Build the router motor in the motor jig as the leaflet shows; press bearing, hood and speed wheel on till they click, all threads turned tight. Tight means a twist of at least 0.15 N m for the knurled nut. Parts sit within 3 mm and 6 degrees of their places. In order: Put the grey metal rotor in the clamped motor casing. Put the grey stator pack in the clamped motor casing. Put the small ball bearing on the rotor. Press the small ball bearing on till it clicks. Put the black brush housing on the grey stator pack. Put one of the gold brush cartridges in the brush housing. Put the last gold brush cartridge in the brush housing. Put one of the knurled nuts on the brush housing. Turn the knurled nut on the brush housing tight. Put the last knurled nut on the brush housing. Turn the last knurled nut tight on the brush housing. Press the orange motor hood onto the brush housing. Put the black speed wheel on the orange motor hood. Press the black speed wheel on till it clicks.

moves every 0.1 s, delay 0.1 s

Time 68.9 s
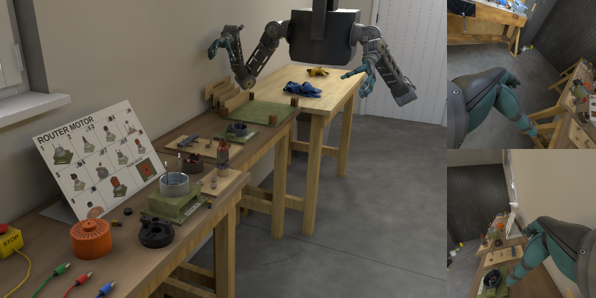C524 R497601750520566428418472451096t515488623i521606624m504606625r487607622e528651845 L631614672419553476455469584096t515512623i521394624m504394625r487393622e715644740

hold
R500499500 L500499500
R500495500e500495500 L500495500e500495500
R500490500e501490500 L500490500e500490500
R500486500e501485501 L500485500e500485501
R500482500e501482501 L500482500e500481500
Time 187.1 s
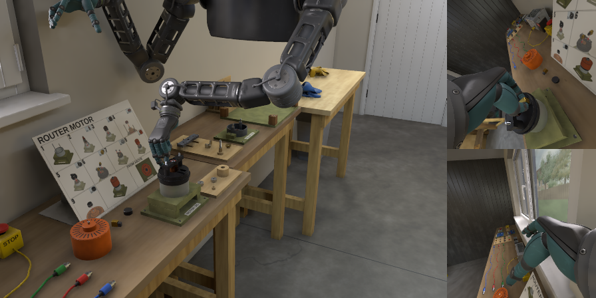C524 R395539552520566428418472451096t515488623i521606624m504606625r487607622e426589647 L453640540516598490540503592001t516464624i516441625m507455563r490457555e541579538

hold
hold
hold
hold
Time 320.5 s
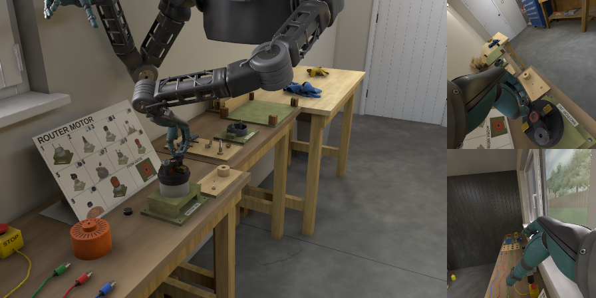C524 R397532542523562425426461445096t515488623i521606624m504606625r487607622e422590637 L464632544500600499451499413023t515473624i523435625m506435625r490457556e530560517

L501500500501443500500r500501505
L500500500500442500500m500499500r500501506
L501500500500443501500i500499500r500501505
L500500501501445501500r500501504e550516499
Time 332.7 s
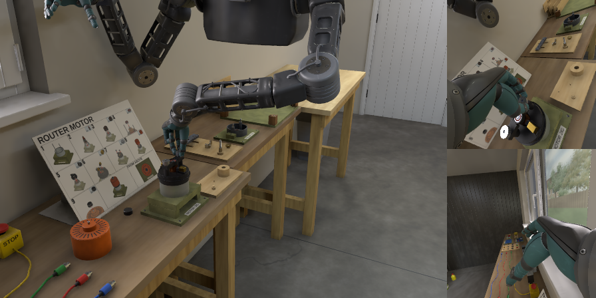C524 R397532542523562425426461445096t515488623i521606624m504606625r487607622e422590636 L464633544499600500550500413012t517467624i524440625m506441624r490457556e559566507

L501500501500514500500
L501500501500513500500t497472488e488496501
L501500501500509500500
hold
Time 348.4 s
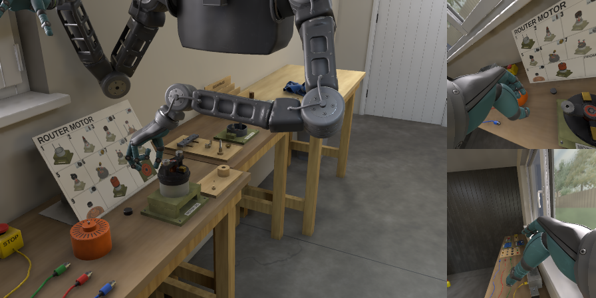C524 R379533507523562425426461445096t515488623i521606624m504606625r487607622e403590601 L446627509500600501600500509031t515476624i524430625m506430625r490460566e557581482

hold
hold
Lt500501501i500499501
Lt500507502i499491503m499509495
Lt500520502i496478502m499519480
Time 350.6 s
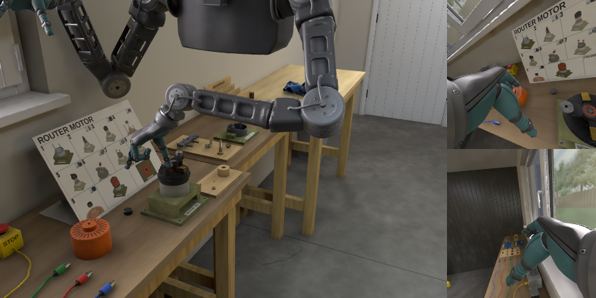C524 R379532507523562425426461445096t515488623i521606624m504606625r487607622e403591601 L446627509500600500600500510070t515512623i516397625m506456575r490460566e557581482

L494504493505494502500t500483502i499512501
L491507489508491503500t500486501i500511500
L488510485510488503500t500491499i500509499
L486511484512486504500t500491500i500510500
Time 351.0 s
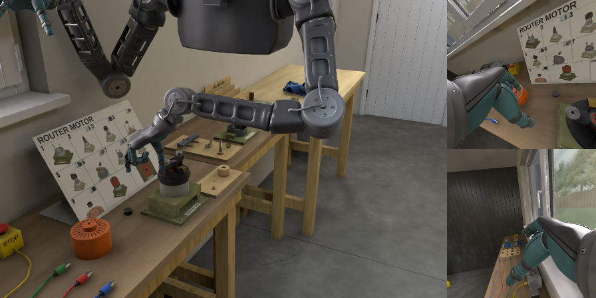C524 R379532507523562425426461445096t515488623i521606624m504606625r487607622e403591601 L444629506497600507598502517049t515497625i515409626m506456575r490460566e558582484

L485511483512486504500t500495500i500505500m500500499
L486511483512486504500t501484499i501515499m500500497r500500498
L485511483511485504500t500498500i500503500m500500499r500500501
L486512483511485504500t501486498i501515498m500500499r500500499
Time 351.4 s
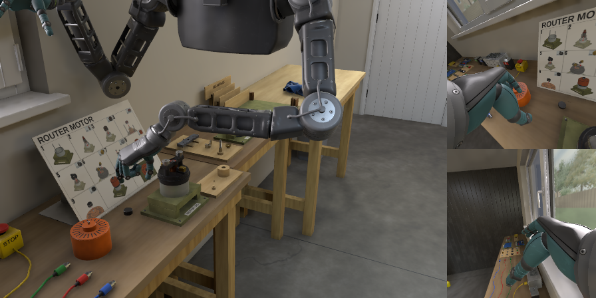C524 R379532507523562425426461445096t515488623i521606624m504606625r487607622e403591601 L438633500488597523593502537033t515487625i515420625m506456573r490460565e557585488

L486512484511486505500t500505500i500495500m500500502r500500501
L487512483511486506500r500500501
L487512484510486508500
L487512485509485509500
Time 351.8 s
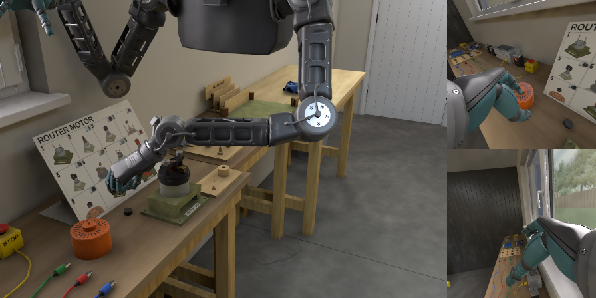C524 R379532507523562425426461445096t515488623i521606624m504606625r487607622e403591601 L431638493475590535582501557029t515484624i515423625m506456574r490460566e554589492

L487512485508485509500
L486512484508486509500
L486512484508486510500
L487511485508485510500
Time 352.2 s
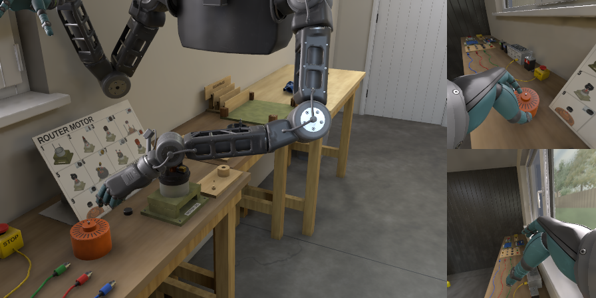C524 R379533507523562425426461445096t515488623i521606624m504606625r487607622e403591601 L425643487456581539569502573034t515487624i515420625m506456575r490460566e552593500

L488511486508486509500
L489510487507488508500
L491509489505490506500
L493506493504493504500
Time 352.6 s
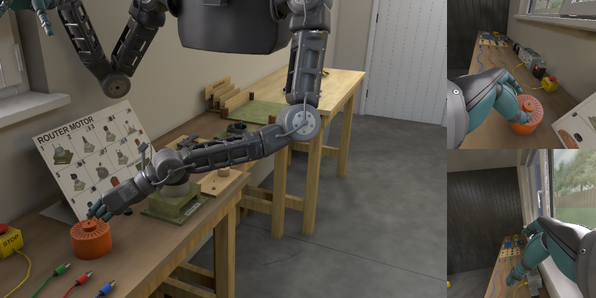C524 R379532507523562425426461445096t515488623i521606624m504606625r487607622e403591601 L419648480439570537553501585034t515487624i515420625m506456575r490460566e547596508

L496504496502495503500
hold
hold
L500499500500500500500
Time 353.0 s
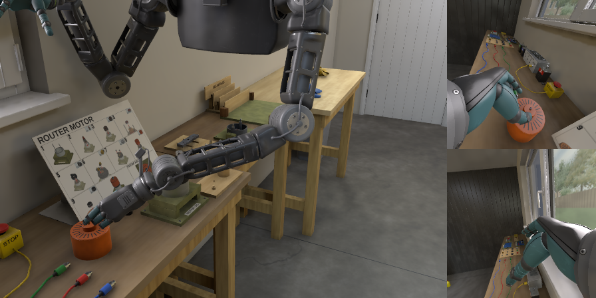C524 R379533507523562425426461445096t515488623i521606624m504606625r487607622e403591601 L417649478433565535546500589034t515487624i515420625m506456575r490460566e544597512

hold
hold
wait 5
L500500501
hold
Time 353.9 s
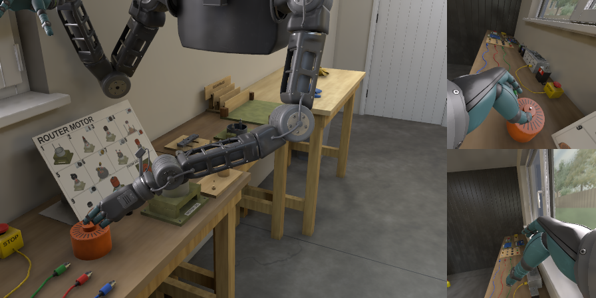C524 R379532507523562425426461445096t515488623i521606624m504606625r487607622e403591601 L417649478433565535546500589034t515487624i515420625m506456575r490460566e544597512

hold
hold
L495508503
L490516507
L487520509
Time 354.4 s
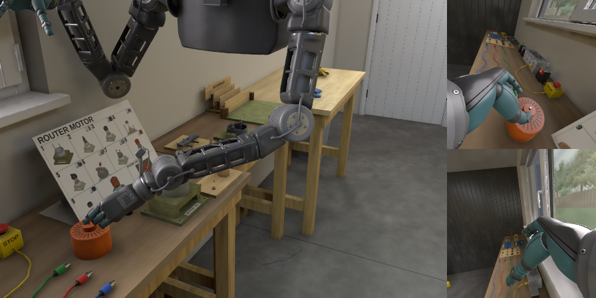C524 R379533507523562425426461445096t515488623i521606624m504606625r487607622e403591601 L416650479433565535546500589034t515487624i515420625m506456575r490460566e543597512

L488520507
L490516505
L493511504
L497506502
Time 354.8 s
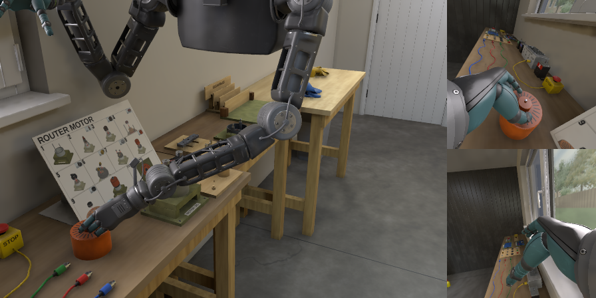C524 R379532507523562425426461445096t515488623i521606624m504606625r487607622e403591601 L411658482433565535546500589034t515487624i515420625m506456575r490460566e535596514

L499502501
hold
Lt498500500
hold
Lt498494500i499505500
Lt499495500
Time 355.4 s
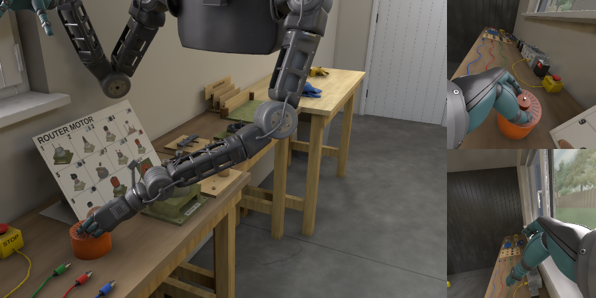C524 R379532507523562425426461445096t515488623i521606624m504606625r487607622e403591601 L410660483433565535546500589034t516487624i515420625m506456575r490460566e534596515

Lt499495500
Lt499496500i500505500
Lt499496500
Lt499496500i500505500
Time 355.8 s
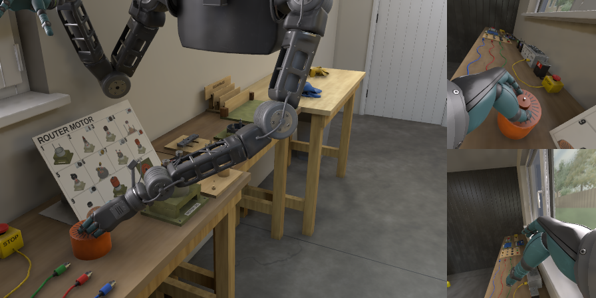C524 R379532507523562425426461445096t515488623i521606624m504606625r487607622e403591601 L410660483433565535546500589027t516482625i515424625m506456575r490460566e534596515

Lt499496500i500505500
Lt499495500i500505500
Lt499495500i500505500
Lt499495500i500505500
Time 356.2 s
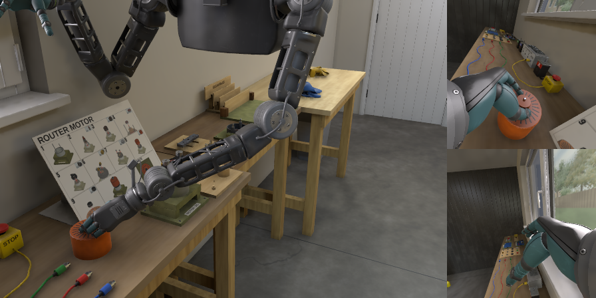C524 R379532507523562425426461445096t515488623i521606624m504606625r487607622e403591601 L410660483433565535546500589021t516478625i515429625m506456574r490460566e534596515

Lt499497499i500503499
Lt499490498i501510498m500500498r500500498
Lt500482495i502517495m500500497r500500497
Lt500479494i502520494m500500497r500500497
Lm500500497r500500497
Li503520494m500500497r500500497
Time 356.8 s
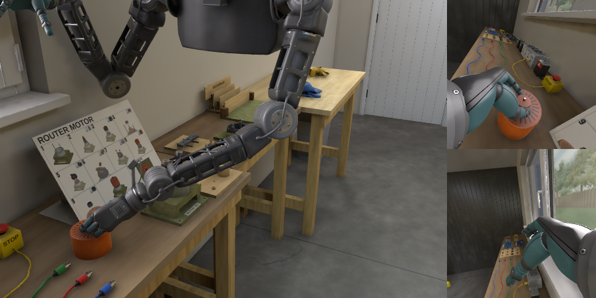C524 R379532507523562425426461445096t515488623i521606624m504606625r487607622e403591601 L410660483433565535546500589017t516476624i515431625m506456571r490460563e534596515

Lt501480494m500500497r500500497
Li503520494m500500497r500500497
L500501500
L500498500m500500497r500499497
L500489500
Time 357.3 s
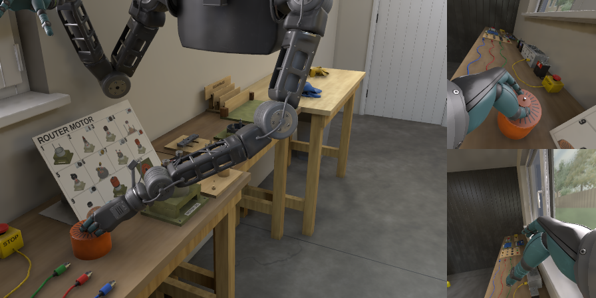C524 R379532507523562425426461445096t515488623i521606624m504606625r487607622e403591601 L410660483433565535546500589017t516475624i516431625m506456567r490460559e534596515

L500478500t501484496i502516496m500500497e510502499
L499469500t501490498i501510498m500500497r500499499
L500465500i501511498m500499498
L500464500t501488498i501513497r500499499
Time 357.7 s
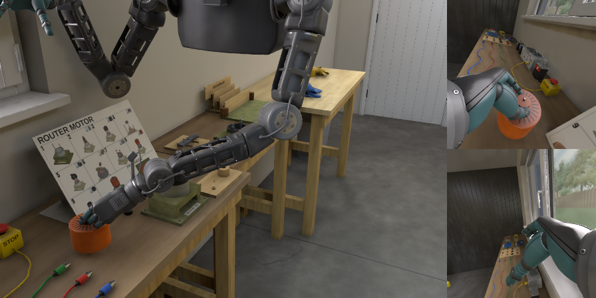C524 R379532507523562425426461445096t515488623i521606624m504606625r487607622e403590601 L410652483433565535546500589017t515475624i516430625m506456564r490459557e537597515

L500464500t502485497i502516496r500499499
L500465500t502483496i502517495
L500465500t503481495i503519494
L500465500t503480494i503520494
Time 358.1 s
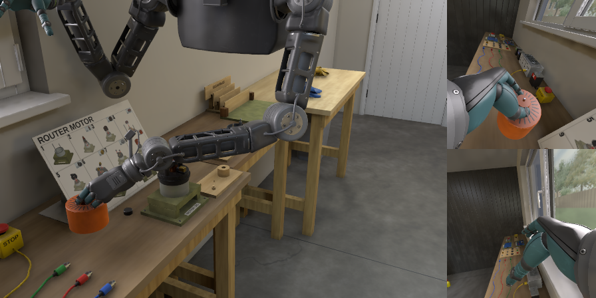C524 R379532507523562425426461445096t515488623i521606624m504606625r487607622e404590601 L410637483433565535546500589018t515476624i515431625m506455563r490457556e540598515

L500464500
L499464500e501498493
L501465501e502497489
L505465505501502500500e508495480
